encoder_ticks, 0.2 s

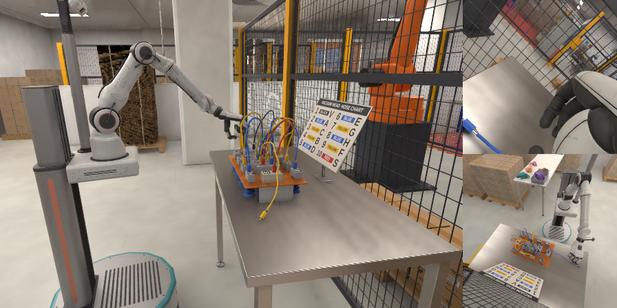R joints -15 29 104 88 -24 -67, 769 117 1000, 25 -14 -96, 96 -7 27, 17, tips 24 40 154, 24 93 156, 9 62 105, -14 57 94, -30 56 85. Torso joints 588. Base. Camera 205 -1385 1368, 31 91 -28, 95 -32 -1
1874,2375,3235,3054,1773,1281,17,24,40,154,24,93,156,9,62,105,-14,57,94,-30,56,85,588,0,0,2048

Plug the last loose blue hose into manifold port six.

1853,2430,3155,3276,1767,1184,17,24,39,154,24,93,156,9,62,106,-14,57,93,-29,56,85,588,0,0,2048
